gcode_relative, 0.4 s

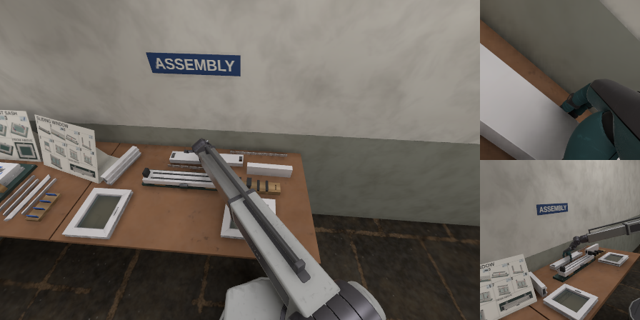R 794 446 26, 1 1 -100, 100 2 1, 65, tips 15 3 123, 24 83 123, 6 82 123, -8 30 72, -16 30 62. Base. Head 5 48. Camera 33 179 873, 67 6 -74, 9 -100 0

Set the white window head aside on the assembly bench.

G91 G1 X-1.4 Y1.3 Z20.9 A0.0 B0.0 C0.0 S49.9
M100 (ring) 0.3 -1.6 -5.2
M100 (little) -0.4 1.1 -3.2
